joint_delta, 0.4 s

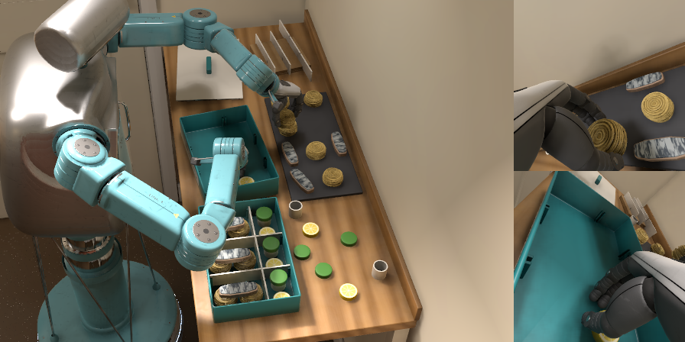R joints 75 40 -82 117 64 -55 10, 424 -47 21, 0 0 -100, 38 93 0, 16, tips 15 31 124, 21 62 125, 4 63 125. L joints 91 11 -80 85 45 -107 99, 577 62 118, 0 0 -100, -82 -57 0, 48, tips 15 -14 125, 21 -77 126, 4 -77 125. Torso joints 277. Base. Camera 273 -1357 1386, 11 69 -71, 99 -15 0

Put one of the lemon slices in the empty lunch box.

R515504494467533516461501t500499501i500502500m500501500 L500500500500500500500485t501490499i499507499m500504499
